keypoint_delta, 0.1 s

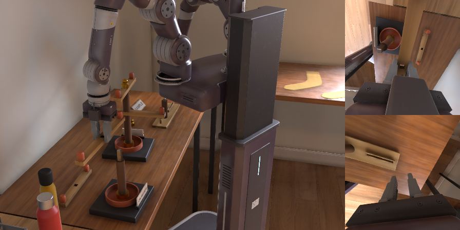R 24 753 1923, 0 100 1, -23 0 97, 30. L -229 627 1154, -1 100 2, -96 -2 29, 28. Base. Camera 856, 0 43 90, 100 1 0

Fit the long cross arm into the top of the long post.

R500500500 L544486464511500496492499502 B500500500
